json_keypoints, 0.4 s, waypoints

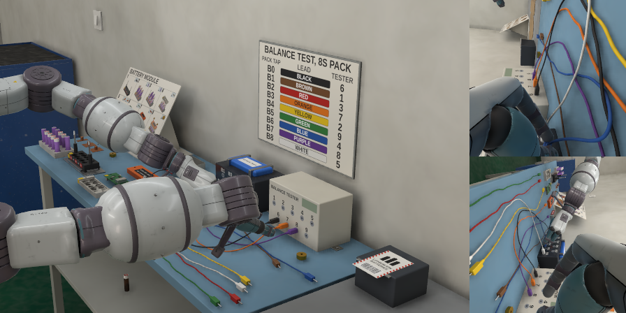R 757 -661 150, 78 4 -62, 2 100 8, 5, tips 21 40 153, 24 77 155, 9 54 93. L 926 -261 38, 78 -6 -62, 1 100 -9, 0, tips 21 -45 153, 24 -73 155, 9 -55 79. Base. Camera -26 -1702 763, 53 78 -32, 83 -56 0
{"right": {"points": [663.5, -665.0, 224.5, 757.2, -672.9, 148.9, 757.6, -648.3, 150.9], "thumb": [21.3, 40.3, 152.7], "index": [23.8, 76.9, 155.1], "middle": [8.9, 53.7, 92.8]}, "left": {"points": [831.7, -253.6, 112.2, 925.8, -251.3, 37.1, 925.6, -271.2, 39.0], "thumb": [20.6, -44.9, 153.0], "index": [24.0, -72.7, 154.7], "middle": [8.8, -55.4, 78.7]}, "base": [0.0, 0.0, 0.000]}

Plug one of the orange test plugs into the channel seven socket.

{"right": {"points": [663.3, -664.8, 224.8, 757.0, -672.9, 149.2, 757.4, -648.0, 151.2], "thumb": [21.4, 40.0, 153.0], "index": [23.2, 76.3, 154.4], "middle": [8.9, 53.6, 92.6]}, "left": {"points": [819.3, -255.2, 130.1, 913.3, -250.1, 55.0, 913.7, -270.0, 56.8], "thumb": [21.7, -55.0, 150.0], "index": [25.2, -63.4, 151.7], "middle": [8.8, -54.7, 79.1]}, "base": [0.1, 0.0, 0.000]}
